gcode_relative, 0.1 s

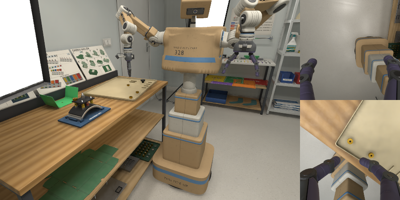R 302 -364 194, 0 0 -100, -79 -62 0, 36, tips 0 -27 146, 0 26 147. L 389 333 284, 0 0 -100, 0 -100 0, 126, tips 0 75 146, 0 -74 147. Base. Camera 1322 307 485, -83 -41 -38, -44 90 -2

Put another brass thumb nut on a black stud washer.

T1 G91 G1 X-0.1 Y-0.3 Z-9.5 A0.0 B0.0 C0.0 S36.7
